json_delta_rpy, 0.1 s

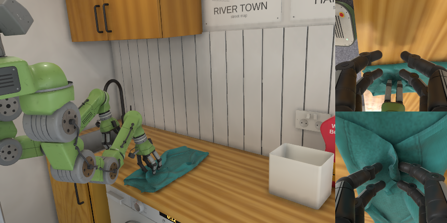R 582 -15 945, 21 -15 -97, -7 98 -17, 24, tips 19 -20 146, 18 20 147, -18 19 147, -18 -20 147. L 535 175 1030, 14 -17 -98, 99 10 12, 30, tips 18 23 146, 18 -23 147, -18 -23 147, -18 23 147. Base. Camera -259 -978 1567, 68 68 -27, 69 -72 -8

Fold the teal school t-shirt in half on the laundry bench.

{"right": {"position": {"x": -0.5, "y": 1.3, "z": 2.1}, "grip": 0.20, "thumb": {"thumb_x": 0.0, "thumb_y": -2.1, "thumb_z": -0.6}, "index": {"index_x": 0.0, "index_y": 2.3, "index_z": -0.5}, "middle": {"middle_x": 0.0, "middle_y": 3.1, "middle_z": 0.1}, "ring": {"ring_x": 0.0, "ring_y": -3.5, "ring_z": 0.0}}, "left": {"grip": 0.25, "thumb": {"thumb_x": 0.0, "thumb_y": 3.0, "thumb_z": 0.0}, "index": {"index_x": 0.0, "index_y": -2.9, "index_z": 0.0}, "middle": {"middle_x": 0.0, "middle_y": -2.9, "middle_z": 0.0}, "ring": {"ring_x": 0.0, "ring_y": 3.4, "ring_z": 0.0}}}
